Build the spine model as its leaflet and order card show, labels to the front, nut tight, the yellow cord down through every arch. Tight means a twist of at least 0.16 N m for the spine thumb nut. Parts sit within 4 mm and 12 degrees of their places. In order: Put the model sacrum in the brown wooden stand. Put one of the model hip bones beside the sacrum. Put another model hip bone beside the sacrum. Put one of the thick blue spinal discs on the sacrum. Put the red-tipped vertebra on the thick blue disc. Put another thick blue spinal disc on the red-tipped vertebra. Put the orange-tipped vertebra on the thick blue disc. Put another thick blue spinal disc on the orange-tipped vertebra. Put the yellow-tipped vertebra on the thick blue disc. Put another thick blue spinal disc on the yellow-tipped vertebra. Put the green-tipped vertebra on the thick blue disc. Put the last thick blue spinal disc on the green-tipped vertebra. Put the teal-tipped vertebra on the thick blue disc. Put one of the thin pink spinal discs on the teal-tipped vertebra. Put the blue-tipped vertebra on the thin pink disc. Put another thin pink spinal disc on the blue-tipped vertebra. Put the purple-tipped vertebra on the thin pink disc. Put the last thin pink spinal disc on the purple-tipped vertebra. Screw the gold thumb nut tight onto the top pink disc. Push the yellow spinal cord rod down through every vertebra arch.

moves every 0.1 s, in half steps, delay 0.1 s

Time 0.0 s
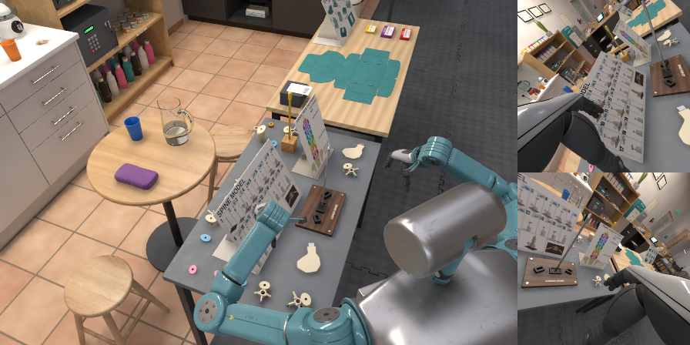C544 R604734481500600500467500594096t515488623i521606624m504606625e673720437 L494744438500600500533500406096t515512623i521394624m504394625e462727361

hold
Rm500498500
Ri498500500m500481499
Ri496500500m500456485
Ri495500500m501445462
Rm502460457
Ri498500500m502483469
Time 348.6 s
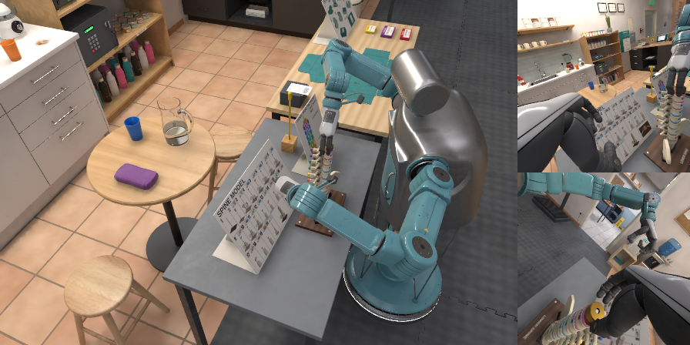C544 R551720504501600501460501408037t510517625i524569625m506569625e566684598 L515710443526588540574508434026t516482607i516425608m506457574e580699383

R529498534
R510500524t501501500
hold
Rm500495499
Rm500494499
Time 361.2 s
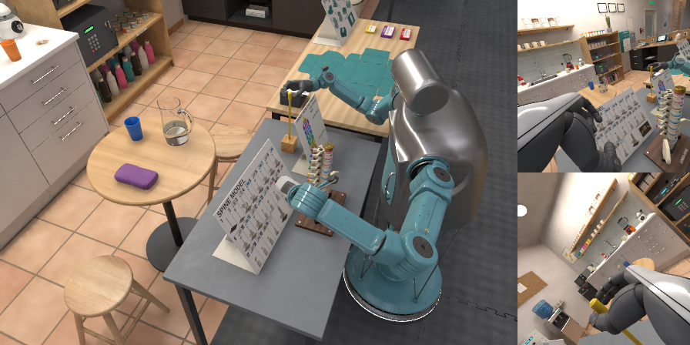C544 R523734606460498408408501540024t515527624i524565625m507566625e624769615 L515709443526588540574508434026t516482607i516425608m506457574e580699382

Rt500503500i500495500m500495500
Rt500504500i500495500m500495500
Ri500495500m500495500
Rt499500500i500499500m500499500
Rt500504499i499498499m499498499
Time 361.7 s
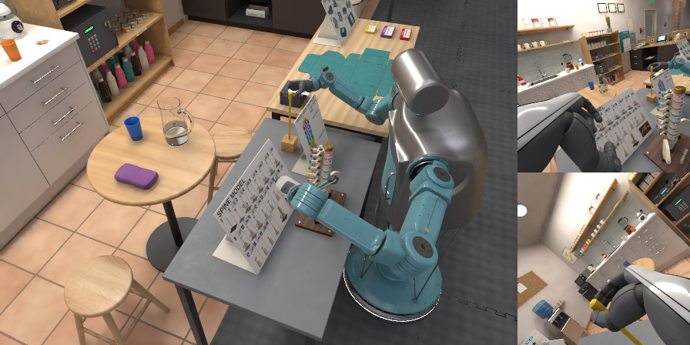C544 R523734606460498408408501540014t515530625i524559626m507559626e624769615 L516709443526588540574508434026t516482607i516425608m506457574e580699382

Rt501509498i499497499m499497498
Rt501510497i499496498m499496498
Rt501511497i499495498m500495498
R500490500
R500476500t501509498
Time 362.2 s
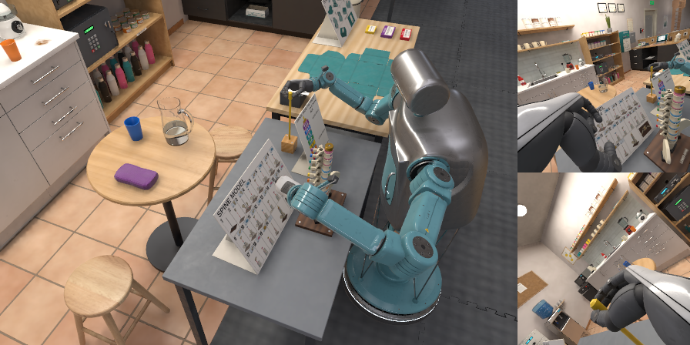C544 R523734606460498408408501540012t515531624i524558625m506558625e624769615 L516709443526588540574508434026t516482607i516425608m506457574e580699382

R500448500
R500420500
R500406500
R498408499500498500500
R494410485500492500500
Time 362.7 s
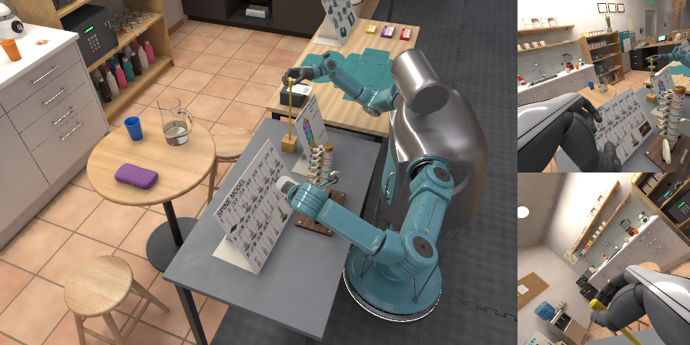C544 R523716606461498408408501539013t515531624i524558625m507558625e621762622 L516709443526588540574508434026t516482607i516425608m506457574e580699382

R486412467500486500500
R477412446500478500500
R474408428500470500500
R472406415499466502500
R474410407501468503500
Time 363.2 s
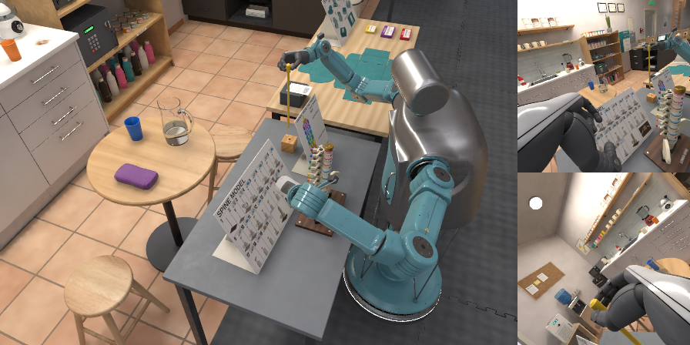C544 R519692593479498402402501521012t515531624i524558625m507558625e607747629 L515709443526588540574508434026t516482607i516425608m506457574e580699382

R480414401501468503500
R487418396501468503500
R499424392499468502500
R513428390499468502500
R525432390499468502500
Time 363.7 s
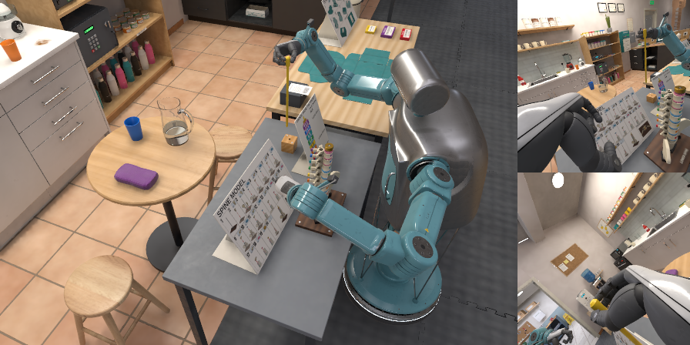C544 R517669563513498401401499487012t515531624i524558625m507558625e578730619 L515709443526588540574508434026t516482607i516425608m506457574e580699382

R534436391499470502500
R542440393500470500500
R548442394501470498500t500510497i499495499
R551444393501470498500
R552446394500470500500
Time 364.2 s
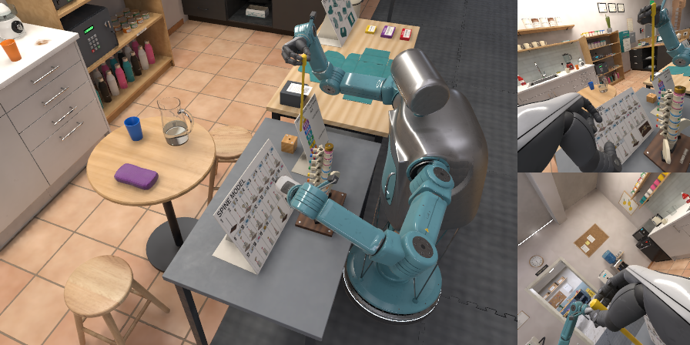C544 R528654537537499407407499463012t515531624i524558625m507558625e567720608 L516709443526588540574508434026t516482607i516425608m506457574e580699382

R549452399500472500500
R546460409501476498500
R538476425501480498500
R528492447500484500500
R516504468
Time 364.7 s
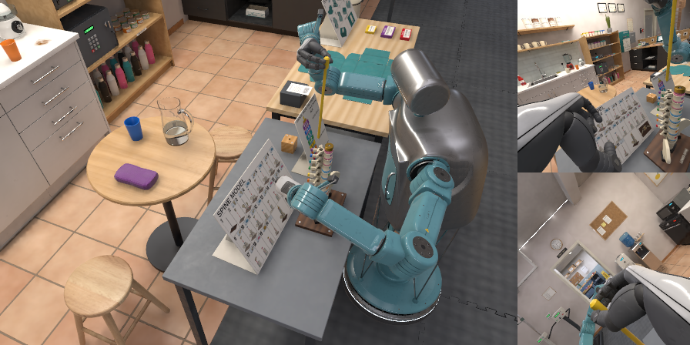C544 R542644512559499419419500441012t515531624i524558626m507558625e558710590 L516709443526588540574508434026t516482607i516425608m506457574e580699382

R507508488
R501506498498500499500
hold
R500500500
hold
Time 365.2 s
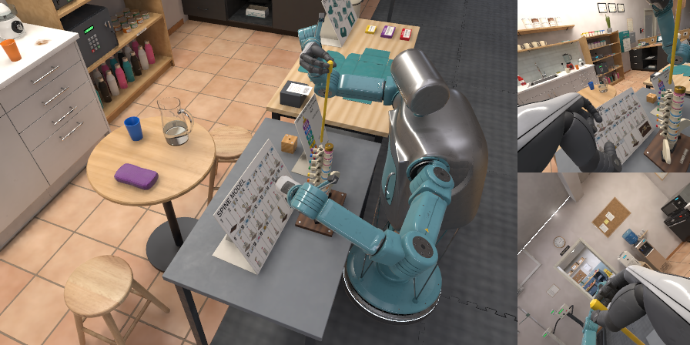C544 R543645511559499420420500441012t515531624i524558626m507558625e558711590 L515709443526588540574508434026t516482607i516425608m506457574e580699382

hold
R500508500
R500520500501498498500
R500528500
R500528500
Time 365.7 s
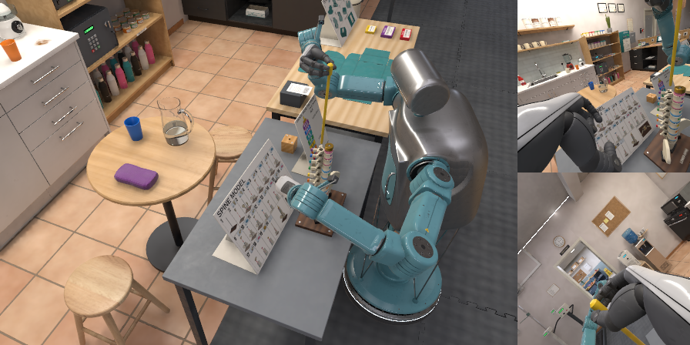C544 R543648511560498420420501440012t515531624i524558626m507558625e558713590 L516709443526588540574508434026t516482607i516425608m506457574e580699382

R500522500
R500512500
hold
hold
hold
R500502500500502500500
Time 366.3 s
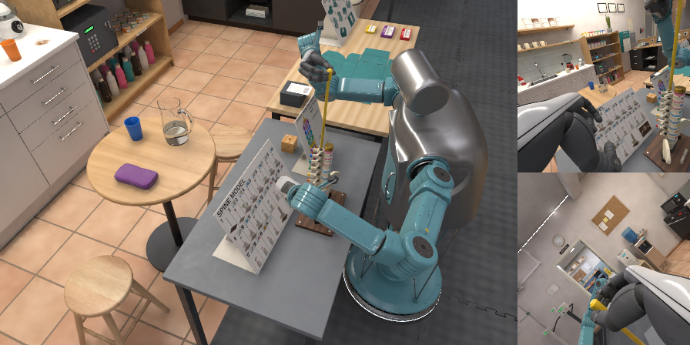C544 R543652511560498420420501440012t515531624i524558626m507558625e558717591 L516709443526588540574508434026t516482607i516425608m506457574e580699382

R500504500501502498500
R500506500
R500508500
R500512500
R500512500
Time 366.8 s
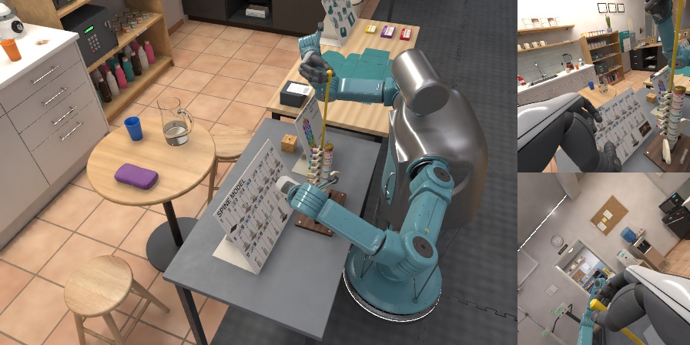C544 R543654511559498420420502441012t515531624i524558626m507558625e559718591 L515709443526588540574508434026t516482607i516425608m506457574e580699382

R500512500
R500512500
R500512500
R500512500
R500512500
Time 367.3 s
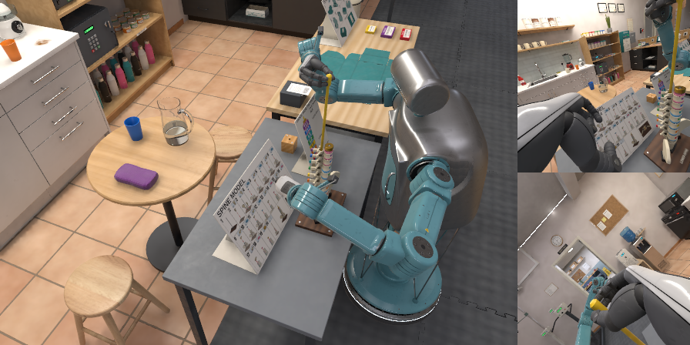C544 R543657511559498420420502441012t515531624i524558626m507558625e559720592 L516709443526588540574508434026t516482607i516425608m506457574e580699382

R500512500
R500510500
R500510500
R500512500
R500512500
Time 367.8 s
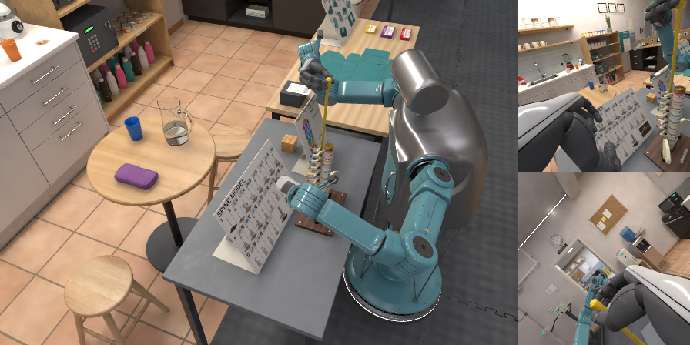C544 R543660511559498420420502441012t515531624i524558626m507558625e560723592 L516709443526588540574508434026t516482607i516425608m506457574e580699382

R500512500
R500512500
R500512500
R500512500
R500512500
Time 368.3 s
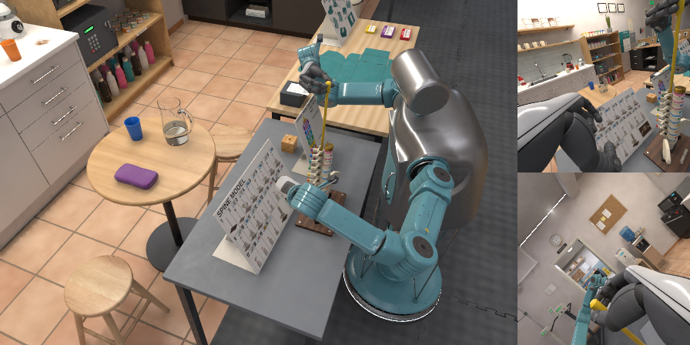C544 R543663511559498420420502441012t515531624i524558626m507558625e561726593 L515709443526588540574508434026t516482607i516425608m506457574e580699382

R500512500
R500512500
R500512500
R500512500
R500512500
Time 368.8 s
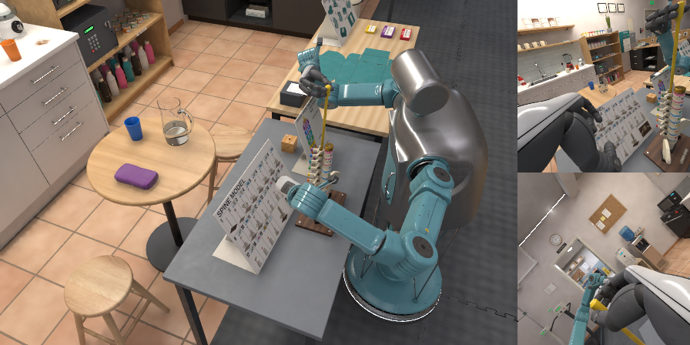C544 R543666511559498420420502441012t515531624i524558626m507558625e561728593 L516709443526588540574508434026t516482607i516425608m506457574e580699382

R500512500
R500512500
R500512500
R500510500
R500510500
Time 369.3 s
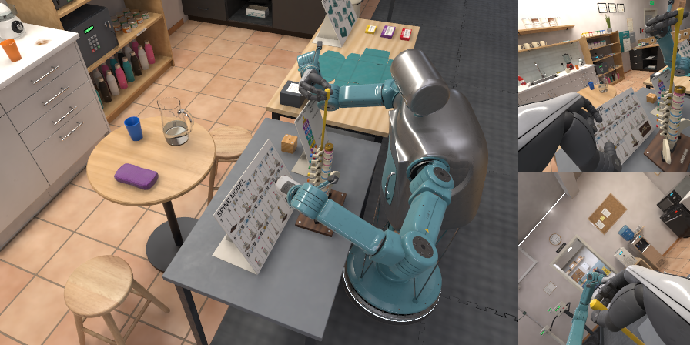C544 R543669511559498420420502441012t515531624i524558626m507558625e562731594 L516709443526588540574508434026t516482607i516425608m506457574e580699382

R500510500
hold
hold
hold
R500510500
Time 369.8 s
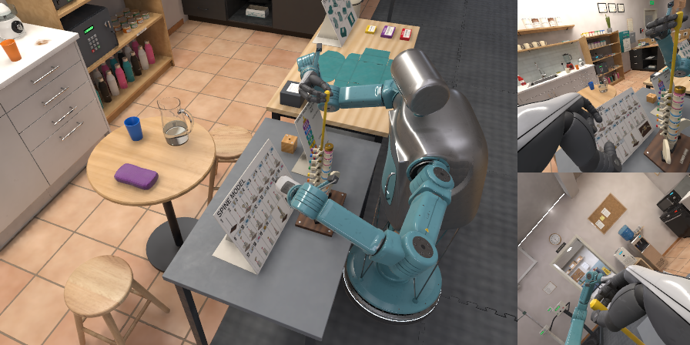C544 R543671511559498420420502441012t515531624i524558626m507558625e563732594 L516709443526588540574508434026t516482607i516425608m506457574e580699382

R500522500497500501500
R500538500
R500550500
R500562500
R500572500
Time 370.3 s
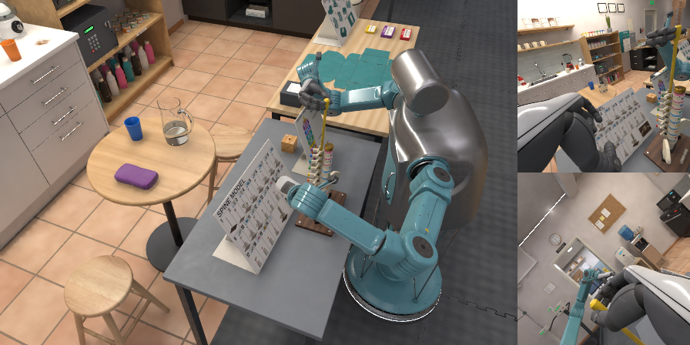C544 R543680511559497420420501441012t515531624i524558626m507558625e565739594 L515709443526588540574508434026t516482607i516425608m506457574e580699382

R500576500
R499574502
R500574500
R500574500
R500572500
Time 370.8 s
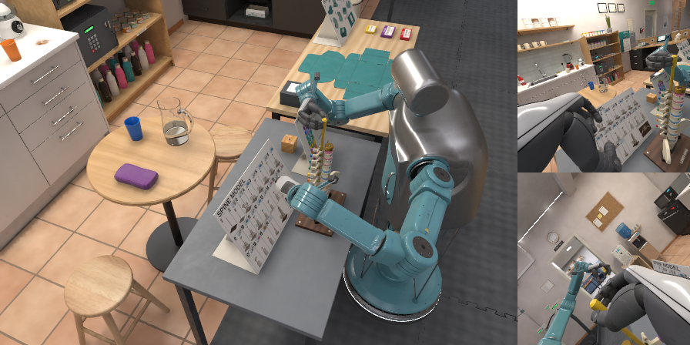C544 R543700511559497420420501441012t515531624i524558626m507558625e574752595 L516709443526588540574508434026t516482607i516425608m506457574e580699382

R500568500
R500554500
R500540500
R500524500
R500512500
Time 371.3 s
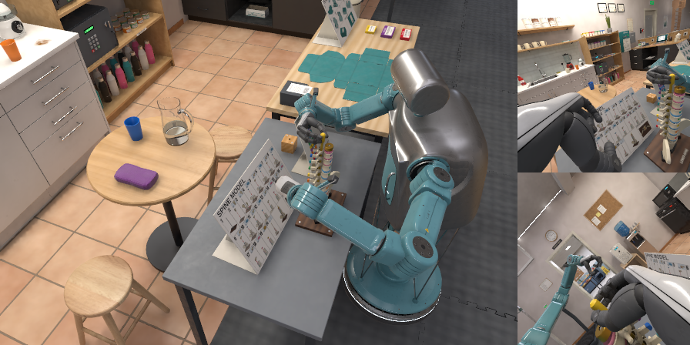C544 R543714511559497420420501441012t515531624i524558626m507558625e582761595 L516709443526588540574508434026t516482607i516425608m506457574e580699382

R500504500
hold
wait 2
Rt501505499i500498499m500497499
Rt501500500i500499500m500499500
Rt500499500i500501500m500501500
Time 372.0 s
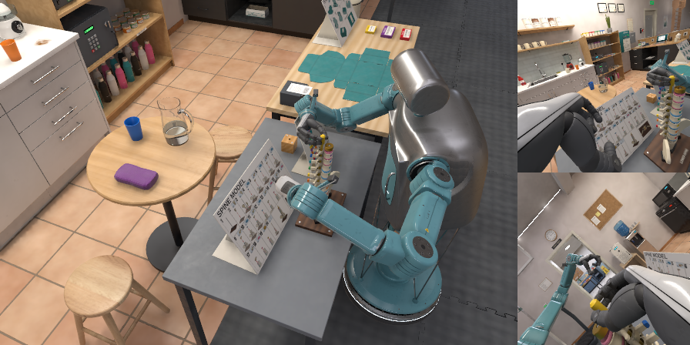C544 R543715511559498420420501441013t515531624i524558626m507558626e582762595 L516709443526588540574508434026t516482607i516425608m506457574e580699382

Rt500499500i500502500m500502500
Rt500498500i500503500m500503500
Rt500498500i500503500m500503500
Rt500495500i500508500m500508500
R500502500t500497500
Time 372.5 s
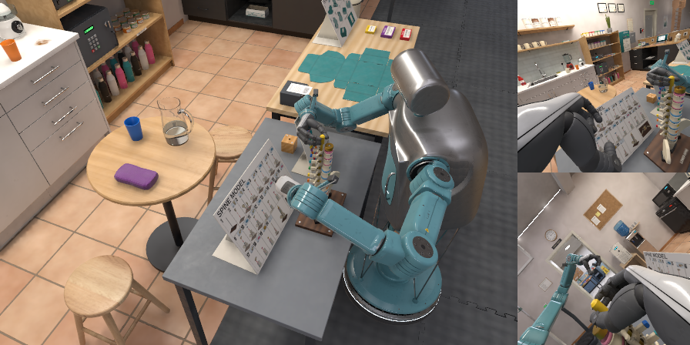C544 R543715511559498420420501441019t515528624i524561626m507561626e582762595 L516709443526588540574508434026t516482607i516425608m506457574e580699382

Rt500499500
hold
hold
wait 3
R490500513
R482500524t500498500i500502500m500502500
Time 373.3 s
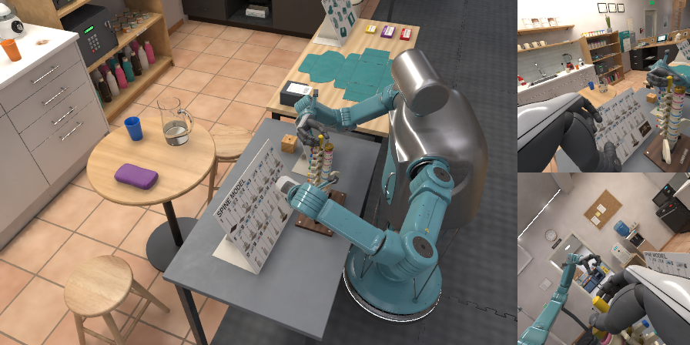C544 R543715511559498420420501441028t515525624i524568626m507568626e582762595 L516709443526588540574508434026t516482607i516425608m506457574e580699382

R476498535500502500500t500493500i500507500m500507500
R478490540503504504500t500487500i500512500m500512500
R498468533508514507500t500486500i500513500m500513500
R520442522515526511500
R542418515524538514500
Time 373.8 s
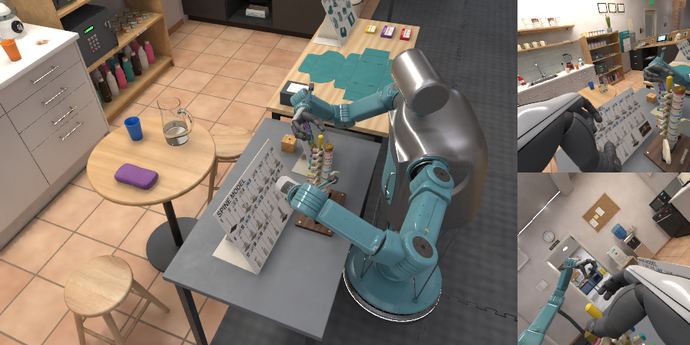C544 R539711519553503415415501447054t515512625i524581626m507582626e582757603 L515709443526588540574508434026t516482607i516425608m506457574e580699382

R551406515528542516500
R544418532530538517500
R525440553533530514500
R501466583538518514500
R483486608541506514500
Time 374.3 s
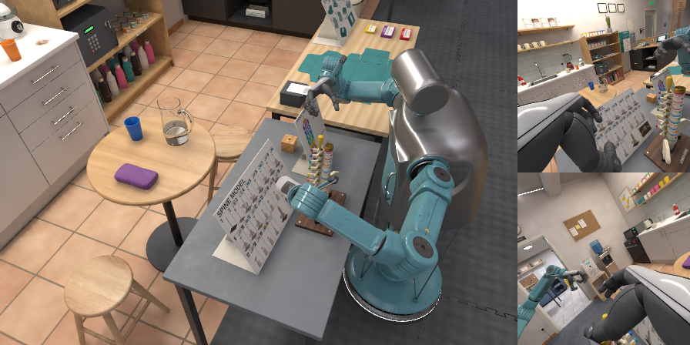C544 R547694527523530408403498475059t515509624i524584626m507584626e581737618 L516709443526588540574508434026t516482607i516425608m506457574e580699382

R472504620539498513500
R467516621536494513500
R464524622534490512500
R467528621534488512500
R474534621535486515500
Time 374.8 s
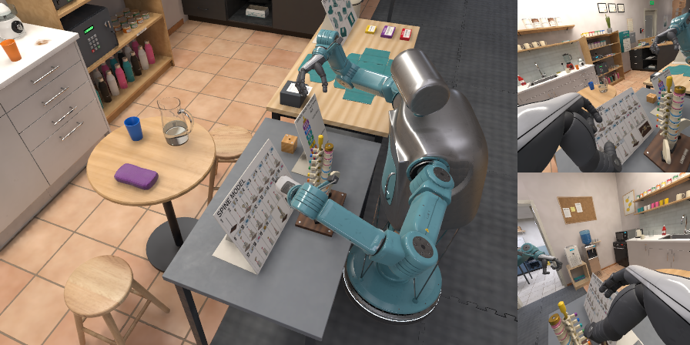C544 R540696558518562424404495473059t515509624i524584626m507584626e589727629 L516709443526588540574508434026t516482607i516425608m506457574e580699382

R479538619535484515500
R484538610532484516500
R490534595529484514500
R493530574524488511500
R496522553516490509500
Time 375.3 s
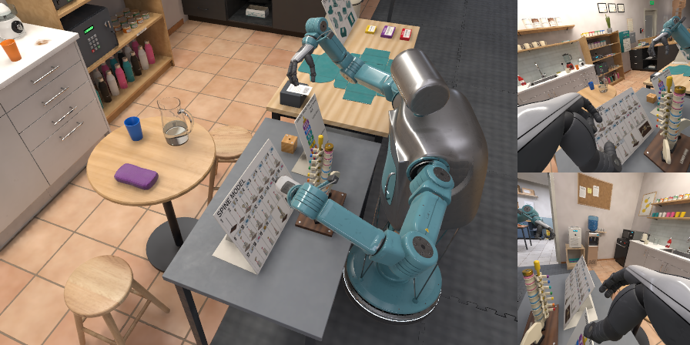C544 R535706589517583447410492458059t515509624i524584626m507584626e594723633 L515709443526588540574508434026t516482607i516425608m506457574e580699382

R499514531510494506500
R498506515
R500502504
hold
hold
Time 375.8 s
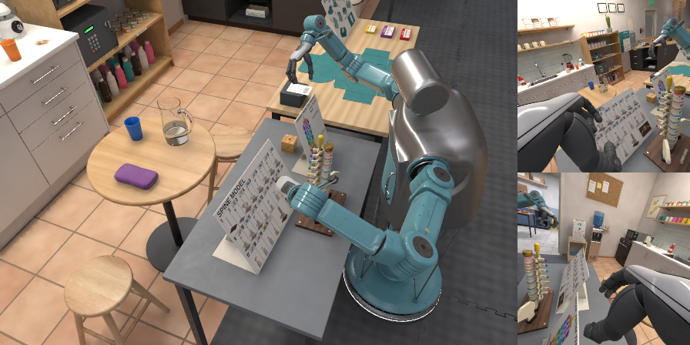C544 R534709597515588455412491453059t515509624i524584626m507584626e595722634 L516709443526588540574508434026t516482607i516425608m506457574e580699382

hold
hold
hold
hold
hold
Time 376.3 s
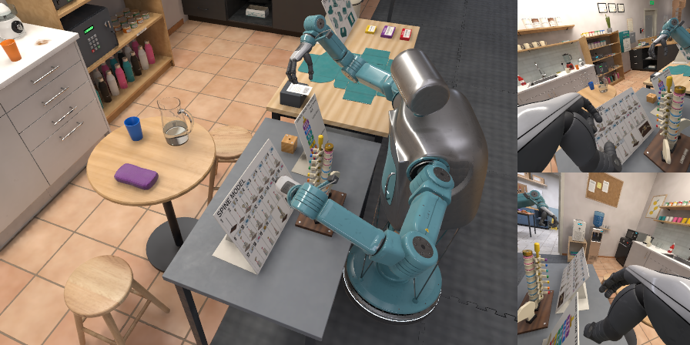C544 R534709597515588455412491453059t515509624i524584626m507584626e595722634 L516709443526588540574508434026t516482607i516425608m506457574e580699382

hold
hold
hold
hold
hold
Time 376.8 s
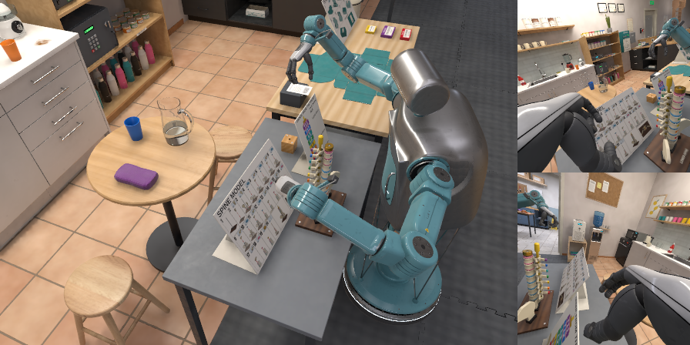C544 R534709597515588455412491453059t515509624i524584626m507584626e595722634 L516709443526588540574508434026t516482607i516425608m506457574e580699382

done
